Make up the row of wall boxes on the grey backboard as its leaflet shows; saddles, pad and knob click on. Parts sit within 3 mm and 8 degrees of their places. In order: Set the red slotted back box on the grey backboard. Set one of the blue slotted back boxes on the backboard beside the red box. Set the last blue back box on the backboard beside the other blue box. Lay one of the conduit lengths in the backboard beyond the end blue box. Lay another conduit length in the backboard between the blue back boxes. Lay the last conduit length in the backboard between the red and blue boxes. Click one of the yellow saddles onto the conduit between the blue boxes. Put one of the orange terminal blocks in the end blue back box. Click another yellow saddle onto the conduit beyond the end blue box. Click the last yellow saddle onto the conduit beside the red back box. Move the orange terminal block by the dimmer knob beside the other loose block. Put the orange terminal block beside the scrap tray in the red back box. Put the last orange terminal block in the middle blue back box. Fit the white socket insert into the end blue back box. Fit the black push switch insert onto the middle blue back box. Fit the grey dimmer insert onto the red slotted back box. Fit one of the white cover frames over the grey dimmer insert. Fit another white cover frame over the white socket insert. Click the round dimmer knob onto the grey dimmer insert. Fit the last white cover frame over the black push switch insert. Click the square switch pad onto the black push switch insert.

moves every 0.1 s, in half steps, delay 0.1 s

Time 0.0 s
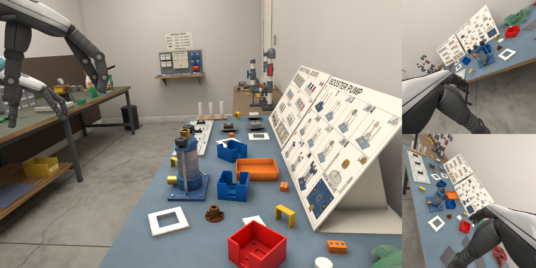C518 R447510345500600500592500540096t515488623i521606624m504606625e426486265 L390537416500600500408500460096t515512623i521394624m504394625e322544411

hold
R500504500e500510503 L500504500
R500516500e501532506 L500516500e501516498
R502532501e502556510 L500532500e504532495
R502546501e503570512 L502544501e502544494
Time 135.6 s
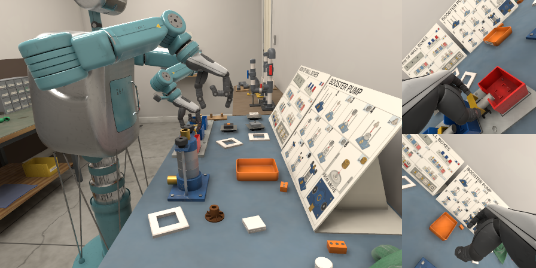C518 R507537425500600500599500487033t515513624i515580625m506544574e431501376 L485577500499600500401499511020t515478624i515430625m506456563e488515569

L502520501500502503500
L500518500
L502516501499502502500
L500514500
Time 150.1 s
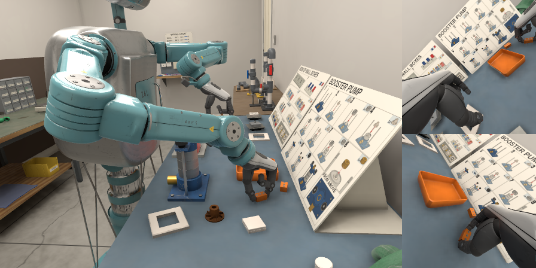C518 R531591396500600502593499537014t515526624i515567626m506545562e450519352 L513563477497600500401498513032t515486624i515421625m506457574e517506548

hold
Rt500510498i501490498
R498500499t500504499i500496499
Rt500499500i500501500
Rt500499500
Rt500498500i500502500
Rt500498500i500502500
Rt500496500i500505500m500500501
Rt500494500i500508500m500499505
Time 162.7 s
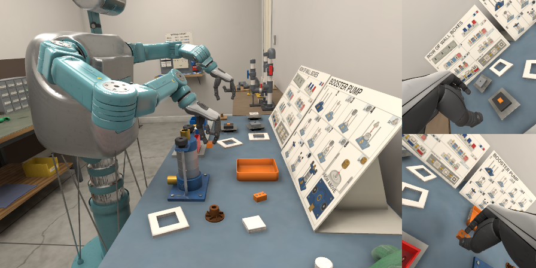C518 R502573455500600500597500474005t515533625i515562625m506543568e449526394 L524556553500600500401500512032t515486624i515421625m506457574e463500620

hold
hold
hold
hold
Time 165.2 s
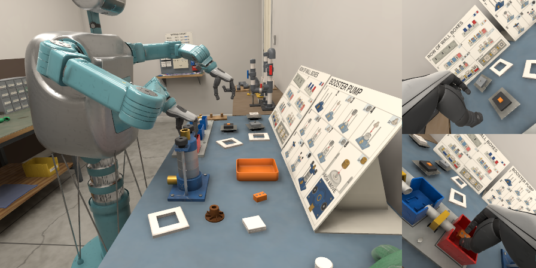C518 R482581483500600500599500486005t515533625i515562625m506543568e459533413 L524556553500600500401500512032t515486624i515421625m506457574e463500620

R501512498
R501510498
hold
R500502500
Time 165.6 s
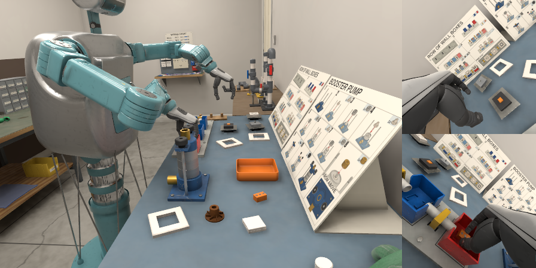C518 R483583483500600500599500486005t515533625i515562625m506543568e458534413 L524556553500600500401500512032t515486624i515421625m506457574e463500620

hold
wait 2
R499502502503502500500
R499504502504504498500
R500506500503502500500
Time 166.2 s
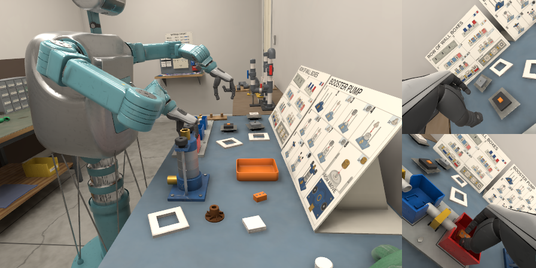C518 R482584483500600501599500485005t515533625i515562625m506543568e458534413 L524556553500600500401500512032t515486624i515421625m506457574e463500620

R500506500
R500506500
hold
hold
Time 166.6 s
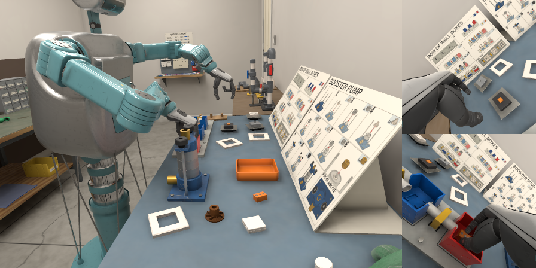C518 R482585483500600502599500485004t515533625i515562625m506543568e458535412 L524556553500600500401500512032t515486624i515421625m506457574e463500620

Rt500504499i501497499
R500504500t500501500i500499500
Rt500499500i500501500
Rt500498500i500502500
R498504499t500497500i500502500
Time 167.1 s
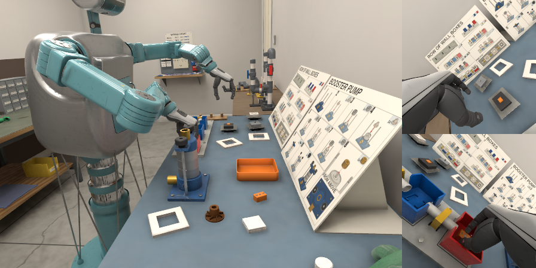C518 R482585483500600502599500485005t515533625i516562626m506543568e458535412 L524556553500600500401500512032t515486624i515421625m506457574e463500620

Ri500503500
R500498500t500496500i499504500
R500492500t500495500
R500484500i499505500
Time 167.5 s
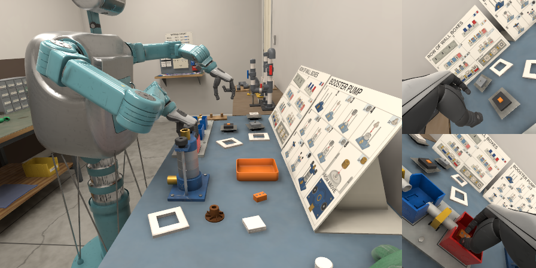C518 R482584483500600502599500485005t515532624i516563625m506543568e458535412 L524557553500600500401500512032t515486624i515421625m506457574e463500620

R500482500t500494500i499505500
R500486500i499505500e507488501
R500492500
Rt500501500i500501500m500500506
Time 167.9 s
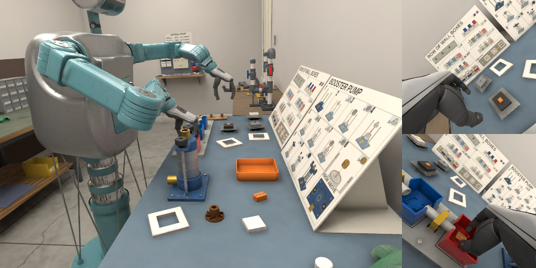C518 R482581483500600502599500485012t515528624i515567625m506543568e459533412 L524557553500600500401500512032t515486624i515421625m506457574e463500620

Rt500505500i501496500m500500504
Rm500500501
hold
Rt500498500i499500500m500500502
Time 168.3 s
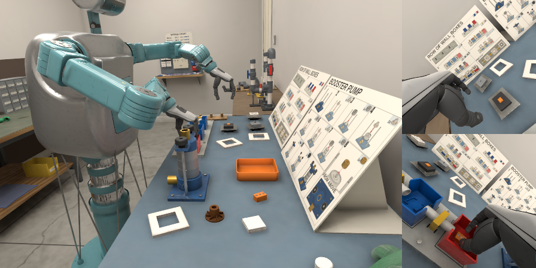C518 R482581483500600502599500485006t515532624i516564625m506543571e459533412 L524556553500600500401500512032t515486624i515421625m506457574e463500620

R500490500i499501500m500500502
R500470500m500500502
R501448498500504500500t500495500i500504500m500501502
R504434495500508500500e518466507
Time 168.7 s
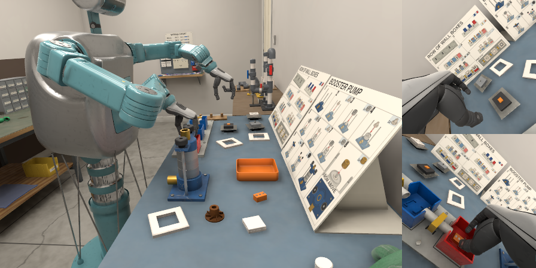C518 R482575483500600502599500484010t515529624i515565625m506543573e460531413 L524556553500600500401500512032t515486624i515421625m506457574e463500620

R508436486500512500500e520450498
R515452471500514500500e513444484
R527474450500518500500e499444466
R538494430499522502500e485460452
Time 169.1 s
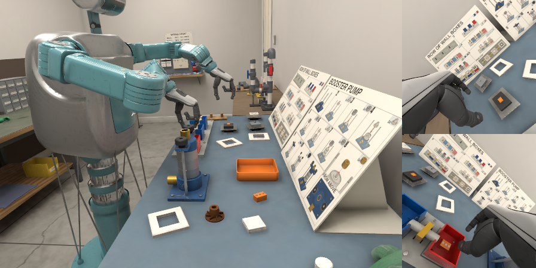C518 R486565477501600502597500474015t515526624i515568625m506544574e462520409 L524556553500600500401500512032t515486624i515421625m506457574e463500620

R546504417499526502500e473480445
R551510408500528500500e464492443
R554510405500530500500e463494447
R554512405500530500500e465496457
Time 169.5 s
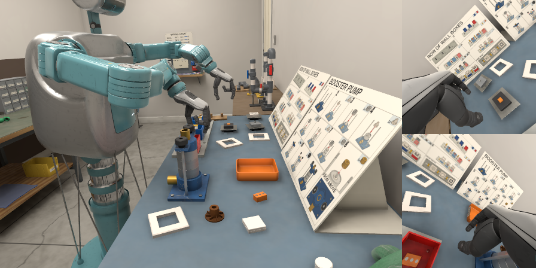C518 R496566458500600502589501455015t515526624i515568625m506544574e456517398 L524556553500600500401500512032t515486624i515421625m506457574e463500620

R554512405498530499500e469494462
R553512402498530499500e474494472
R553510402499530502500e477494474
R552510403499530502500e482496481
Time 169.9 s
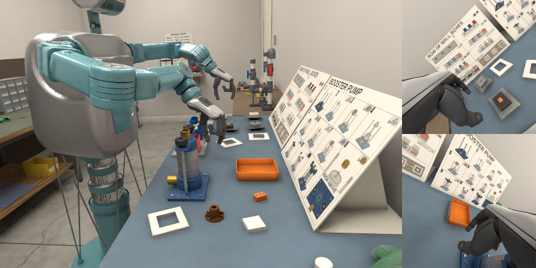C518 R507569438500600501577501437015t515526624i515568625m506544574e450516391 L524557553500600500401500512032t515486624i515421625m506457574e463500620

R554510405498530499500e487496487
R554510405498530499500e492500494
R555510403498530499500e496508499
R555512403498530499500e502508504
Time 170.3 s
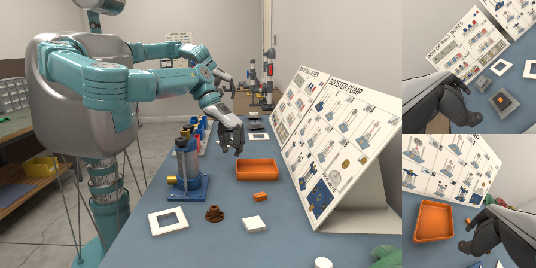C518 R519571417500600501562501421015t515526624i515568625m506544574e448516389 L524556553500600500401500512032t515486624i515421625m506457574e463500620

R551512408498528499500
R546514417498526499500
R538522433498522499500
R528534453498520499500
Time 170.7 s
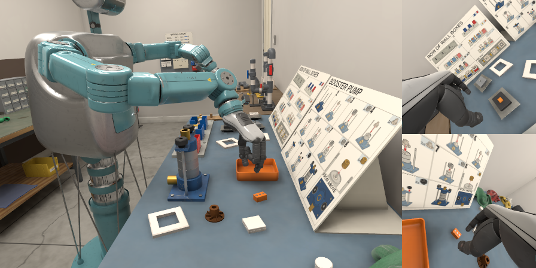C518 R529574400500600500545501411015t515526624i515568625m506544574e450517392 L524556553500600500401500512032t515486624i515421625m506457574e463500620

R517540475498516499500
R509540489498510499500
R503530497500506500500
R500520500
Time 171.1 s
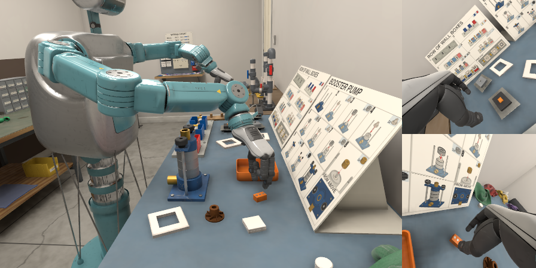C518 R531582396500600500538500407015t515526624i515568625m506544574e453520395 L524556553500600500401500512032t515486624i515421625m506457574e463500620

R502510501
hold
R500502500
hold
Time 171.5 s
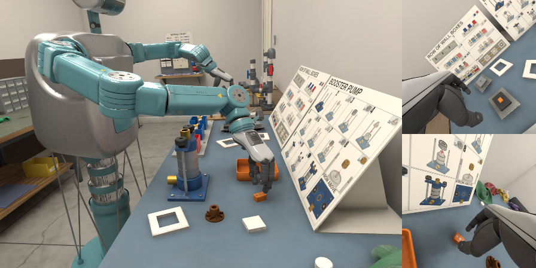C518 R531584396500600500537500407015t515526624i515568625m506544574e453522396 L524556553500600500401500512032t515486624i515421625m506457574e463500620

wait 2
R498512499
R498522499
R500524500
R500520500
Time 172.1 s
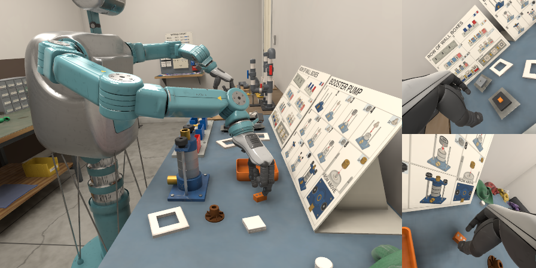C518 R531587396500600500537500407015t515526624i515568625m506544574e453523397 L524556553500600500401500512032t515486624i515421625m506457574e463500620

R500514500498502499500
R500510500
R500504503500500500500
hold
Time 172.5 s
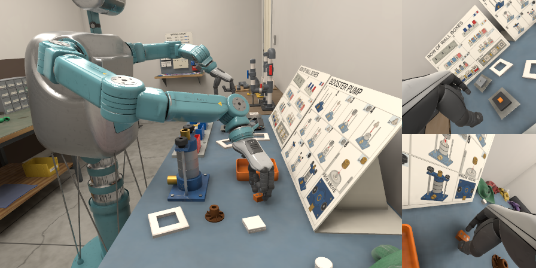C518 R531589396500600500536500407015t515526624i515568625m506544574e453525398 L524556553500600500401500512032t515486624i515421625m506457574e463500620

R500500500
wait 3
Rt500502500i500498500
Rt500504500i500496500
Ri500496500
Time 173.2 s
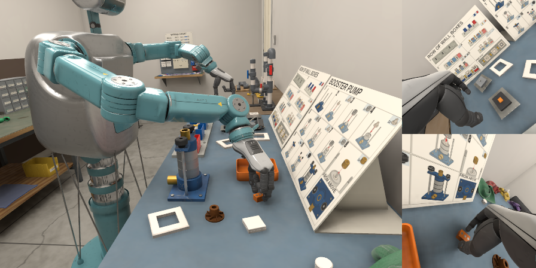C518 R531589396500600500536500407013t515527624i515567625m506544574e453525398 L524556553500600500401500512032t515486624i515421625m506457574e463500620

Rt500504500i500496500
Rt500503500i500496500
Rt500503500i500496500
Rt500503500i500495500
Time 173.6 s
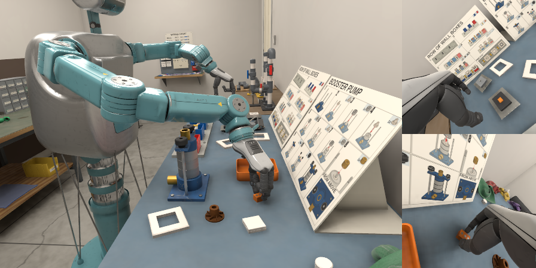C518 R531589396500600500536500407007t515531624i516563625m506544574e453525398 L524556553500600500401500512032t515486624i515421625m506457574e463500620

Rt500499500i500499500
Rt500503499i500496499m500500499
Rm500500497
Rt500505499
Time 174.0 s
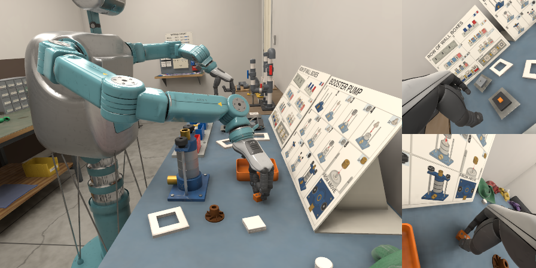C518 R531589396500600500536500407006t515531624i515561625m506544572e453525398 L524556553500600500401500512032t515486624i515421625m506457574e463500620

Rm500500497
Rm500500497
Ri501496499m500500497
hold
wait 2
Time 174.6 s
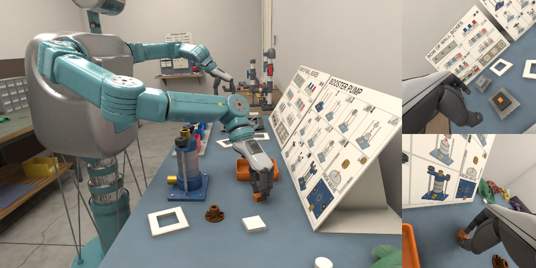C518 R531589396500600500536500407006t515531624i516561626m506544569e453525398 L524556553500600500401500512032t515486624i515421625m506457574e463500620

hold
R499480502500498500500e498484490
R499458504500494500500
R495440516500490500500
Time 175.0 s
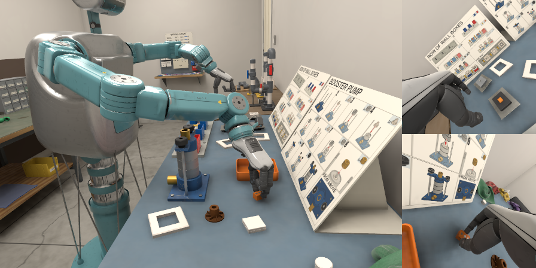C518 R531587396500600500538500407006t515531624i516561626m506544569e453524397 L524557553500600500401500512032t515486624i515421625m506457574e463500620

R488436531500484500500
R481438556500482500500
R473446576500480500500
R468454587502478501500e499480494
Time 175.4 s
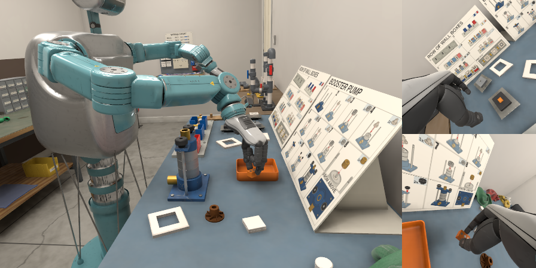C518 R527573407501600500550499413006t515531624i516561626m506544569e451518392 L524556553500600500401500512032t515486624i515421625m506457574e463500620

R466460593502478501500e506480499
R465468598502478501500
R464476602500476500500
R464482602500476500500
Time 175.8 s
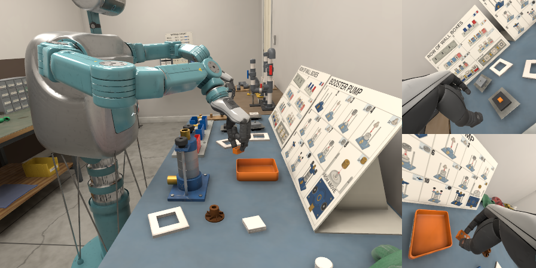C518 R519566427501600500564499423006t515531624i516561626m506544569e453515393 L524557553500600500401500512032t515486624i515421625m506457574e463500620

R463490604502478501500
R463498604502478501500e527504537
R466500603502476501500e530502542
R464500602499476502500
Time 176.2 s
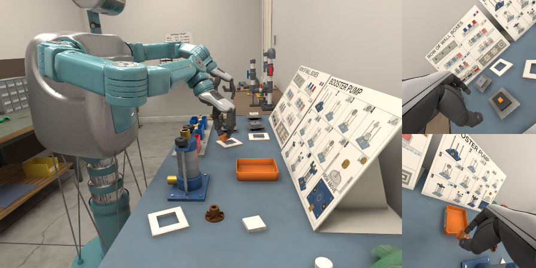C518 R512564449501600500576500435006t515531624i516561626m506544569e458516401 L524556553500600500401500512032t515486624i515421625m506457574e463500620

R463500604499478502500
R463500604502478501500t502504499e533496558
R463500604502476501500e536468560
R464502602500476500500e536462567
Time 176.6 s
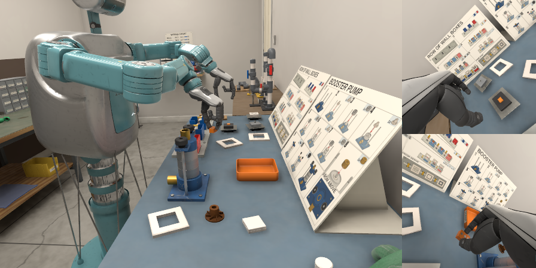C518 R504564471500600500586500448006t516531624i516561626m506544569e465515413 L524556553500600500401500512032t515486624i515421625m506457574e463500620

R463502604500478500500e532468575
R463506604502478501500e527476578
R464510602502478501500e521490579
R464514602502476501500e515506581
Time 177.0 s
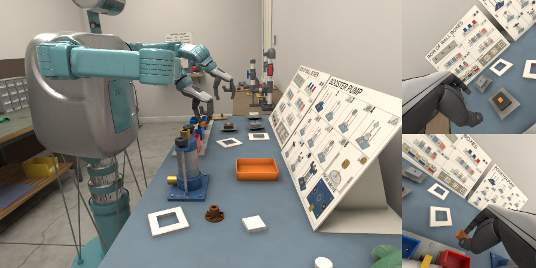C518 R496566493500600500593500463006t516531624i516561626m506544569e471510429 L524557553500600500401500512032t515486624i515421625m506457574e463500620

R464518599500476500500e507514580
R467522592500478500500e500532574
R470528581501480498500e491558562
R478538559503484500500t499504499e485572542
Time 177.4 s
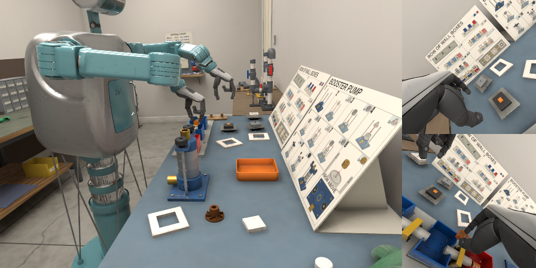C518 R489570512500600500598500478006t516531624i516561626m506544569e471517445 L524557553500600500401500512032t515486624i515421625m506457574e463500620

R486544537502488501500e484562523
R492542519500490500500e484550507
R498536509501492498500e486544499
R500524503e487534494
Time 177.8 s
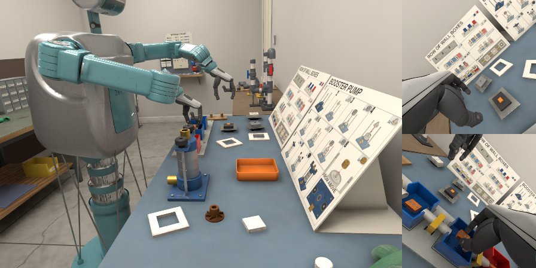C518 R487579518500600500599500486006t515532624i516561626m506544569e468528448 L524556553500600500401500512032t515486624i515421625m506457574e463500620

R500514500e491524495
R498506499e494512498
R501504498
hold
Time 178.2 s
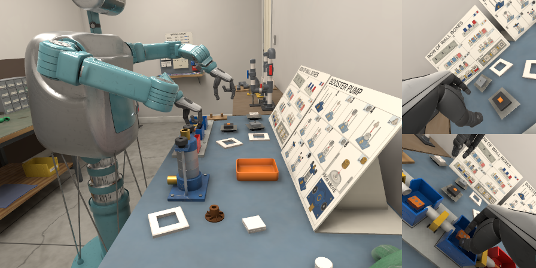C518 R487581518500600501599500486006t515532624i516561626m506544569e467531448 L524556553500600500401500512032t515486624i515421625m506457574e463500620

hold
hold
R498506499499500502500
R498512499497500500500
R500512500497500500500
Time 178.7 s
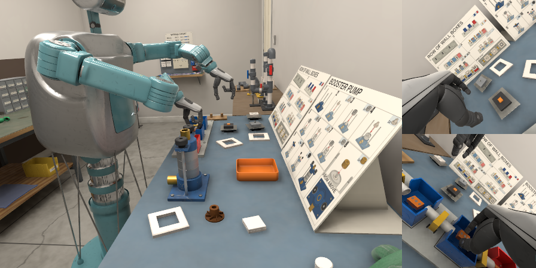C518 R487582518500600500599500486006t515532624i516561626m506544569e466532448 L524556553500600500401500512032t515486624i515421625m506457574e463500620

R500510500497500500500e495514503
R500506500e496514502
Re497506500
hold
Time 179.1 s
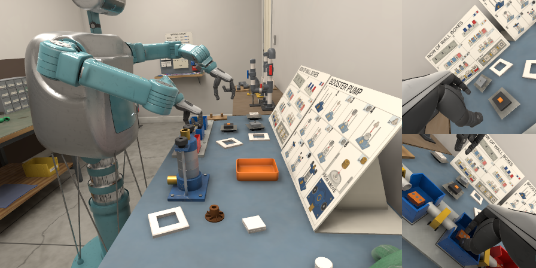C518 R487583517500600499599500486006t515532624i516561626m506544569e466534448 L524557553500600500401500512032t515486624i515421625m506457574e463500620

hold
hold
hold
hold
R499502502
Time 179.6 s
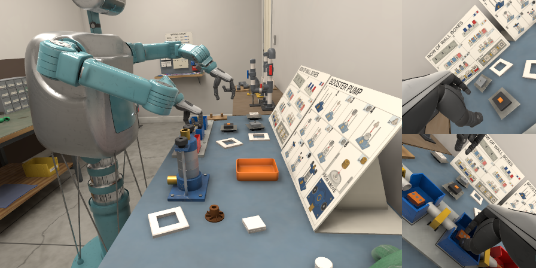C518 R487583518500600499599500486006t515532624i516561626m506544569e466534448 L524556553500600500401500512032t515486624i515421625m506457574e463500620

R499504502
R499506502
R500506500
hold
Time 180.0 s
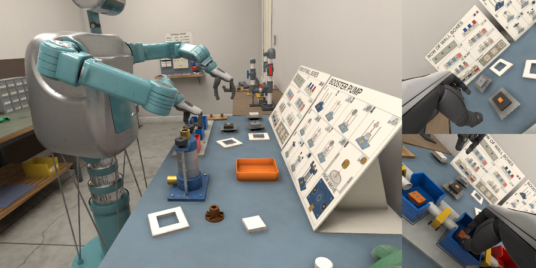C518 R487584518500600499599500486005t515532624i516561626m506544569e465534448 L524556553500600500401500512032t515486624i515421625m506457574e463500620

hold
R500502500
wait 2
R500502500t501502500i500498500
R500504500t501500500i500501500e493514499
Rt500499500e490522500
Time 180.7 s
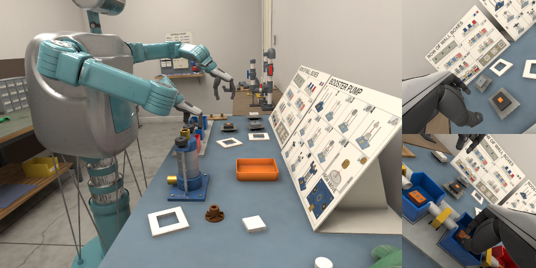C518 R487585518500600499599500486006t515532624i516561626m506544569e465535448 L524556553500600500401500512032t515486624i515421625m506457574e463500620

R500504500t500498500i500502500
Rt500497500
hold
R500498500t500496500i500503500
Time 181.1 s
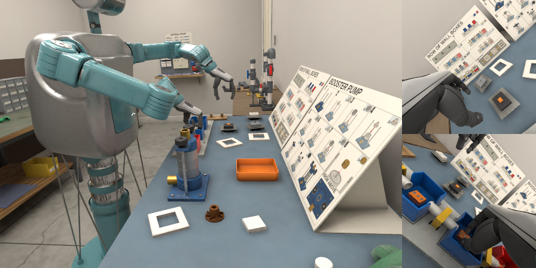C518 R487585518500600499599500486005t515532624i516561626m506544569e464537448 L524556553500600500401500512032t515486624i515421625m506457574e463500620

R500490500i500504500
R500484500t500495500
R500480500t499495500i499504500
R500486500
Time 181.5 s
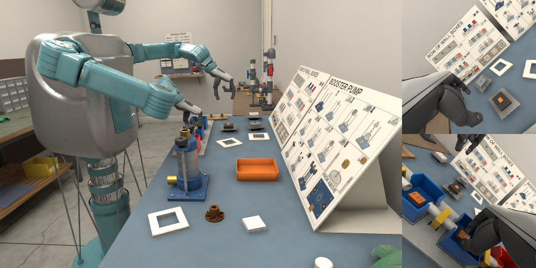C518 R487583518500600499599500486008t515530624i516562625m506544569e464536448 L524556553500600500401500512032t515486624i515421625m506457574e463500620

R500492500t500498500i499502500m500500501
Rt500502500i499500500m500500502
Rm500499503
Ri500499500m500499504
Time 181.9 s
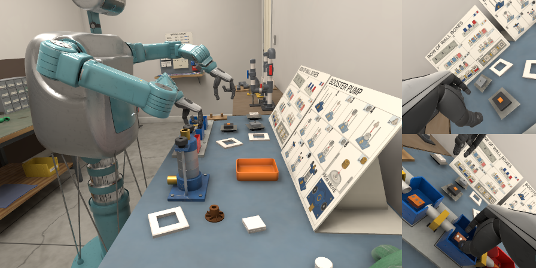C518 R487581518500600499599500486012t515528624i515565625m506544570e465536448 L524556553500600500401500512032t515486624i515421625m506457574e463500620

hold
hold
R500496500m500501501
R500492500t500501501i500497500
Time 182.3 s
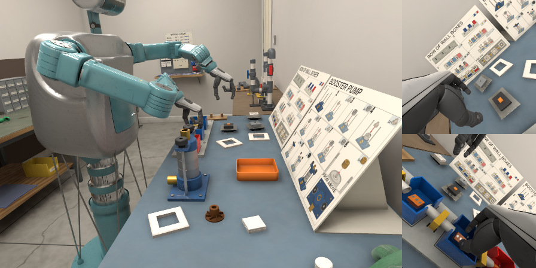C518 R487581518500600499599500486009t515529624i515565625m506543573e465536448 L524556553500600500401500512032t515486624i515421625m506457574e463500620

R500498500503500500500t500503501i500495500
R499508502t500504500i500495500m500500501
R500510500t500506500i501494500
Rt500506500i501495500
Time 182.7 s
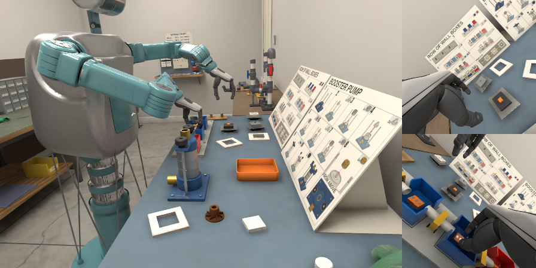C518 R487581518500600500599500486005t515532625i515560626m506544574e465536448 L524556553500600500401500512032t515486624i515421625m506457574e463500620

hold
Rt500503499i500496499m500500499
Rt500502500i500499500m499500500
hold
